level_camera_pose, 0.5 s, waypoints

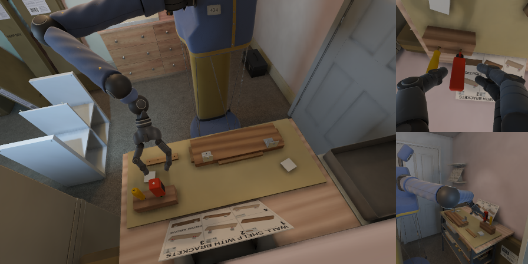R -225 699 312, 16 72 -68, 97 2 26, 63, tips 0 -44 177, 15 42 178, -15 42 178. Camera 914, -6 82 57, 100 7 0
R444675328516572432597502526063t500500500i500500500m500500500

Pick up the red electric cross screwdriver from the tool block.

R443674325516571431597500523063
